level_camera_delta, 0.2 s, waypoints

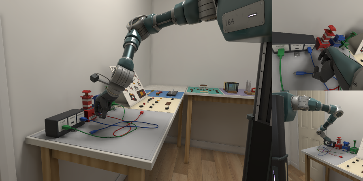R -159 235 729, -20 97 -12, -54 -1 84, 12, tips 17 28 107, 17 66 108, 6 43 74, -10 40 66, -22 40 59. Base. Camera 281, 0 15 99, 100 -1 0

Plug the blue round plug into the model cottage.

R507512477503473497501t499499500i500500500m500500500r500500500l500500500
